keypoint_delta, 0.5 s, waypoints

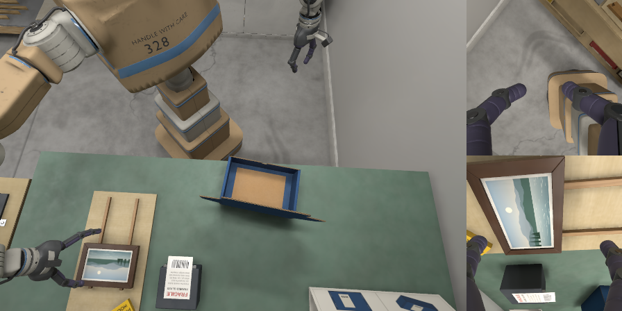R -422 713 -93, 34 94 -5, 17 0 99, 126, tips 0 -72 146, 0 72 147. L 238 646 529, 12 98 -18, -75 -3 -66, 39, tips 0 28 146, 0 -28 146. Base. Camera 824, 0 96 29, 100 -1 0

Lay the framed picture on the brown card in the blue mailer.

R501499500500501504499501495i500499500 L501500500496501498503501504t500500500i500500500 B470442576
